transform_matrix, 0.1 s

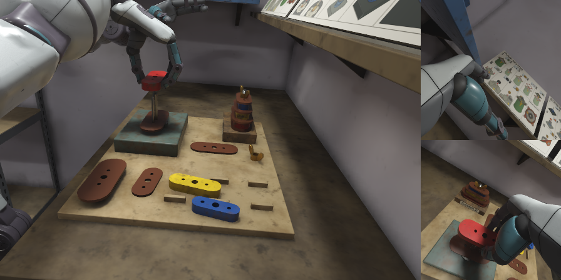R 498 144 179, -2 7 -100, 100 -2 -2, 38, tips 22 26 153, 30 84 155, 6 85 154. L 534 388 321, 73 -68 8, -62 -71 -34, 119, tips 21 13 152, 30 -130 154, 6 -130 154. Camera 651 -528 350, -1 90 -43, 100 5 7
right matrix: 0.019 1.000 -0.015 0.498 0.997 -0.018 0.073 0.144 0.073 -0.017 -0.997 0.179; gripper: 0.038; thumb: 0.022 0.026 0.153; index: 0.030 0.084 0.155; middle: 0.006 0.085 0.154
left matrix: -0.292 -0.619 0.729 0.534 -0.201 -0.706 -0.679 0.388 0.935 -0.345 0.081 0.321; gripper: 0.119; thumb: 0.021 0.013 0.152; index: 0.030 -0.130 0.154; middle: 0.006 -0.130 0.154

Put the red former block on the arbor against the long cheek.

right matrix: 0.008 1.000 -0.017 0.498 0.997 -0.007 0.073 0.144 0.072 -0.017 -0.997 0.175; gripper: 0.023; thumb: 0.026 0.064 0.141; index: 0.029 0.059 0.147; middle: 0.007 0.074 0.150
